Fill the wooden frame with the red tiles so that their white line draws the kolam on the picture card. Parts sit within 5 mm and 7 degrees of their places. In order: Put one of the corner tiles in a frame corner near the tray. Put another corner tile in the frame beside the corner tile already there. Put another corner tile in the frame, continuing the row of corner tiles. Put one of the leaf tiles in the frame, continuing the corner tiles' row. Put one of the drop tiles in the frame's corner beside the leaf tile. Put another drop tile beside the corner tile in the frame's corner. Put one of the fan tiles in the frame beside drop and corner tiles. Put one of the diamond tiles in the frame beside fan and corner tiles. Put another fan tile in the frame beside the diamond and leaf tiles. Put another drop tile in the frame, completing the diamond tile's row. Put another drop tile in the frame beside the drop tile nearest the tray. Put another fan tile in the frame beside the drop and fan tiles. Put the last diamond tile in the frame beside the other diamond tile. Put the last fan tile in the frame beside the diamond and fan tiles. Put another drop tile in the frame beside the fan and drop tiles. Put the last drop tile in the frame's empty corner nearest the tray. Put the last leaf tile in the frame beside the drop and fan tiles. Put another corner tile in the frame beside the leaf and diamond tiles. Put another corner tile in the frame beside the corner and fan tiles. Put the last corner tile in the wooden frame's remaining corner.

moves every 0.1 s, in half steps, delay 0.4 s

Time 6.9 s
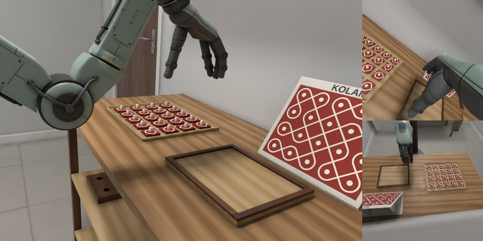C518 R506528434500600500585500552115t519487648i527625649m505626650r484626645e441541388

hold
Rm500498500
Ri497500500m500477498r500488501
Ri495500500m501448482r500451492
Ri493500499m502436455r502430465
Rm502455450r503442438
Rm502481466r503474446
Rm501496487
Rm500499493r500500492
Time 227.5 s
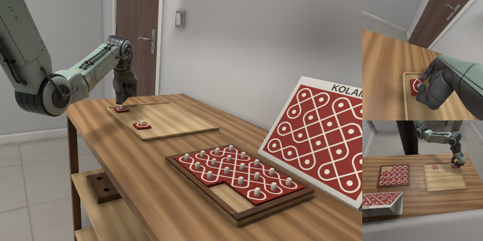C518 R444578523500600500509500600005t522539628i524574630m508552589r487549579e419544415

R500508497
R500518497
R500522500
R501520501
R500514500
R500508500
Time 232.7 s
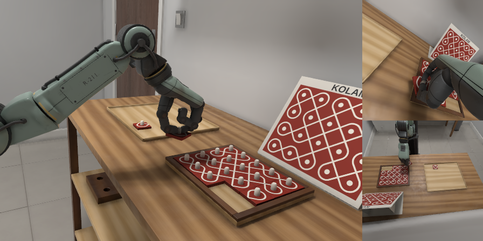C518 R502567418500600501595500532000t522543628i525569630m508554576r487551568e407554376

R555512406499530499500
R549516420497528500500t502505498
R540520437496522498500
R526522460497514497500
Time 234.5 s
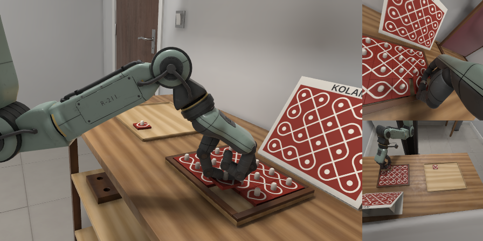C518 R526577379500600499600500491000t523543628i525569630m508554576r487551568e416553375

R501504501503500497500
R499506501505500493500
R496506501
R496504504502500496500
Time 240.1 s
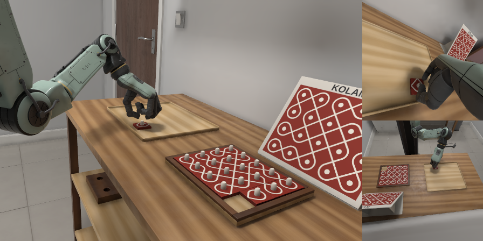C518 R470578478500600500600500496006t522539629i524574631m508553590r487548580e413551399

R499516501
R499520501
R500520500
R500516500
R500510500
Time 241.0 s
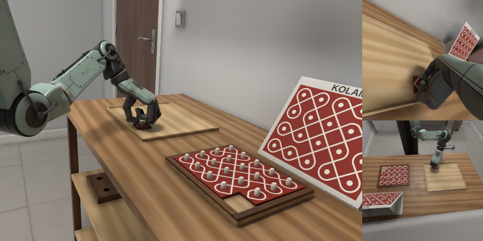C518 R470583478500600500600500496006t522539629i524574631m508553590r487548580e412551398

hold
Rt500504500i501495500
Rt500499499i500499499
Rt500501498i500497498m500499498r500500498
Rt500504497i500496497m500499496r500500496
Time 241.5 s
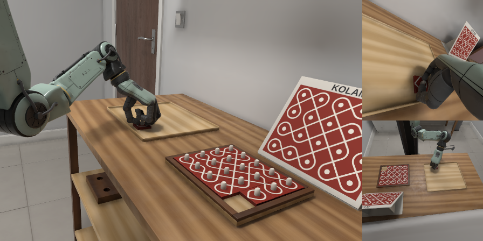C518 R470584478500600500600500496003t522541629i524572631m508553590r487548580e412551397

Ri501495498
Rt501506498m500500496r500500496
Ri501495498m500500496r500500497
Rm500500496r500500497
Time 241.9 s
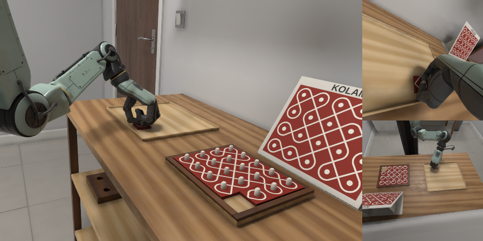C518 R470584478500600500600500496001t522541629i525569630m508553589r487548580e412551397

Rm500500496r500501497
Rm500500496r500501497
hold
R500492500m500501497r500501497
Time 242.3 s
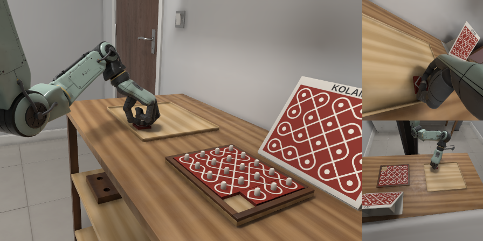C518 R470584478500600500600500496000t522543628i525569630m508552584r487548574e412551397

R501484499
R505472493
R509464483m500501498r500502499
R520456463
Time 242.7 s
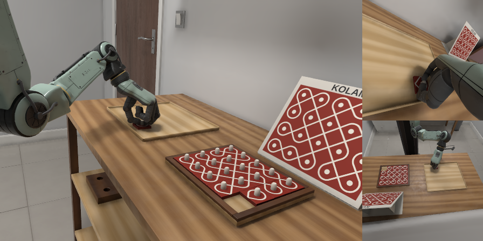C518 R470584478500600500600500496000t522543628i525569630m508552579r487549571e412551397

R531456445
R542460427
R550466416
R551476410
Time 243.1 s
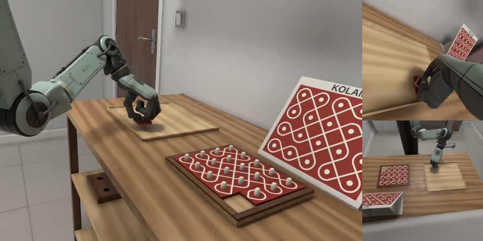C518 R471578477500600500600500496000t522543628i525569630m508553577r487551568e412551398

R551482407
R552488406
R554494408499502499500
R552498406
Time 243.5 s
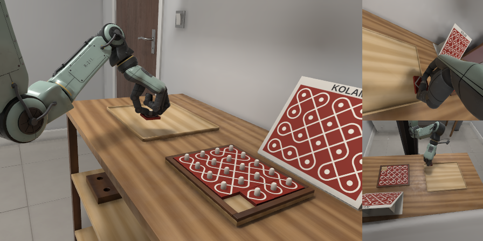C518 R479569462500600500600500496000t522543628i525569630m508554575r487552568e413552391

R552500406499502499500
R552502406
R552504406499502499500
R554506408
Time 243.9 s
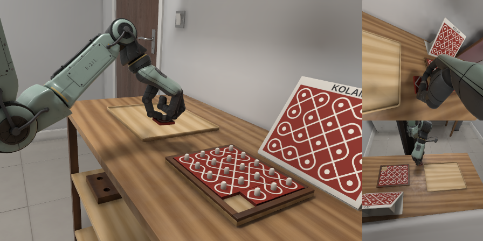C518 R491566441499600501600501496000t522543628i525569630m508554575r487552568e412553383

R554506408
R552508406
R552508406
R554506408499502499500
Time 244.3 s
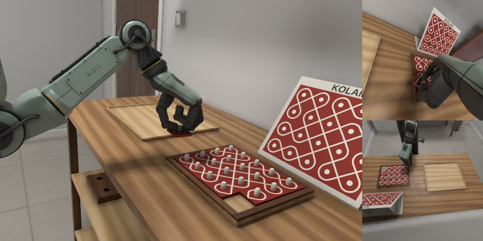C518 R503567420499600501600501495000t522543628i525569630m508554575r487552568e410554378

R555506406
R555510406
R554512410
R544516424
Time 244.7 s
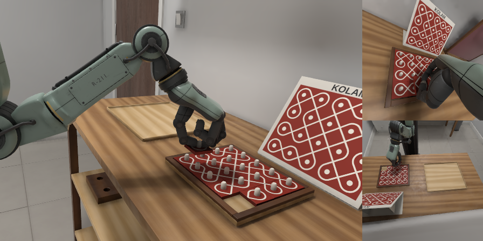C518 R514568399499600501600501495000t522543628i525569630m508554575r487552568e412554377

R535520441
R523520463
R512520481499500499500
R505514493
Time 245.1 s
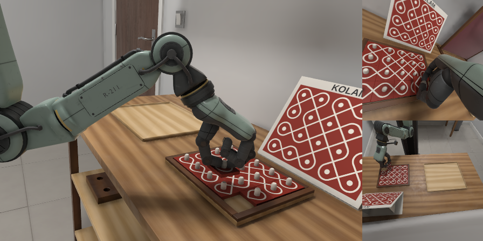C518 R526570379499600501600501495000t522543628i525569630m508554575r487552568e420553375

R500508497
R500504500499500499500
hold
hold
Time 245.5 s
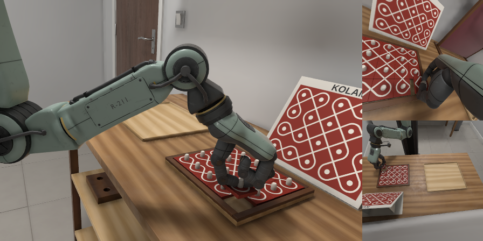C518 R532575369499600501600501495000t522543628i525569630m508554575r487552568e423552373

hold
hold
R500510503494498497500
R500520503489498491500
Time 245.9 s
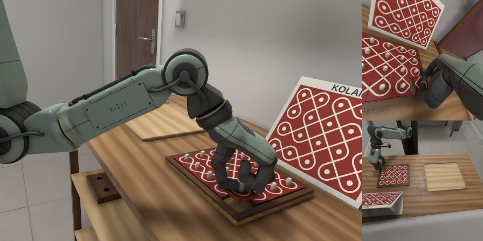C518 R532576369500600500600500495000t522543628i525569630m508554575r487552568e423552373

R500522503489498494500
R500516503493500498500
R501510504
R501506504501500499500
R500504503507500499500
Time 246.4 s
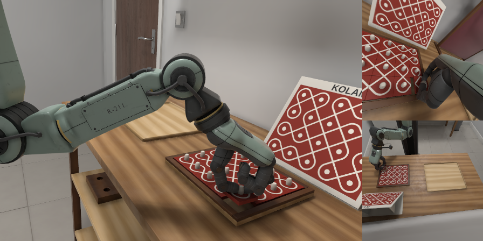C518 R532578369503600496600497496000t522543628i525569630m508554575r487552568e420553373

R499506499511500498500
R500506497509500498500
R500506497504500499500
R500504500
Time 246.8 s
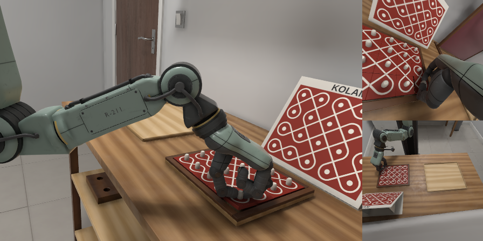C518 R532581370504600493600496496000t522543628i525569630m508554575r487552568e418553374

hold
hold
hold
Rt501502499i500497499
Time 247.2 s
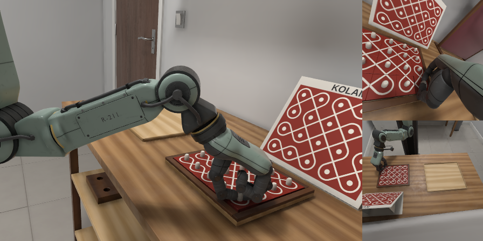C518 R532582370505600499600495496000t522543628i525569630m508554575r487552568e418553373

Rt501500500i500499500
Rt500499500i500501500
hold
Rt500499500i500501500
Rt500499500i500501500
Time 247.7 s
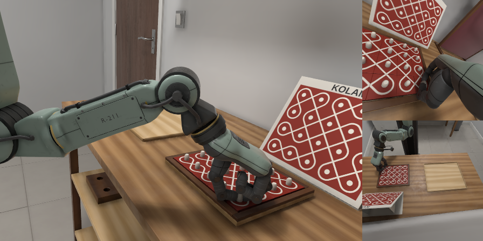C518 R532582370505600499600495496000t522543628i525569630m508554575r487552568e417553373

Rt500497500i500503500
hold
Rt500499500m500499503r500499503
Ri499501500m500499507r500497507
R500498500m500500507r500497508
R500492500m500500507r500499506
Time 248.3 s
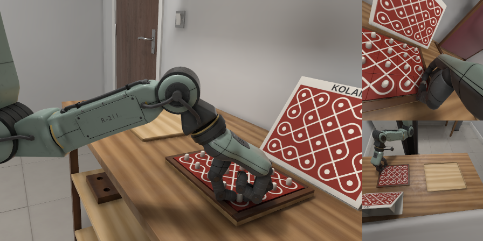C518 R532582370505600499600495496004t522540628i524571631m508554575r487552568e417553373

R500480500m500500507r500500505
R500470500501500501500m500500503r500500503
R500458500m500500503
R497444500500500503500
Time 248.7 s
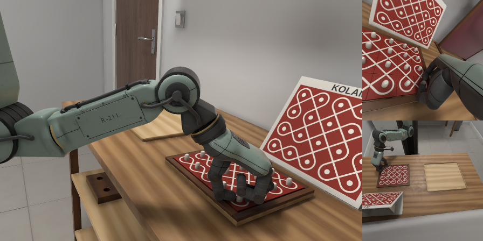C518 R532582370505600499600495496005t522539628i524574631m508553581r487549574e417553373

R494430500r500500501
R490420501501500504500m499500501
R487422501500500506500
R486434502m500500501
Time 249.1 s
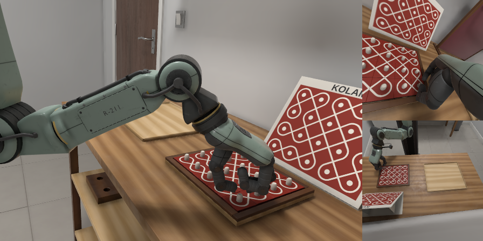C518 R532576370505600500600495496005t522539628i524574631m508553587r487549579e420553373

R489450502501500504500
R491466502501500504500
R494480500
R497490500500498503500
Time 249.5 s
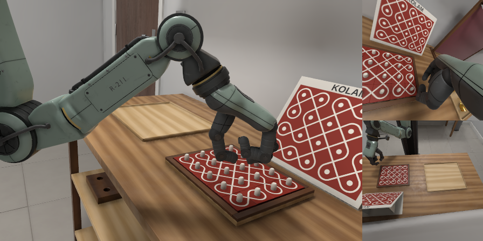C518 R530559370503600500600497495005t522539628i524574631m508553589r487549580e427551372

hold
R500500500
hold
hold
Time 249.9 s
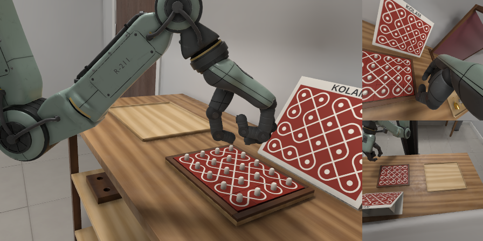C518 R528551370501600500600499495005t522539628i524574631m508553589r487549580e432550372

hold
hold
hold
hold
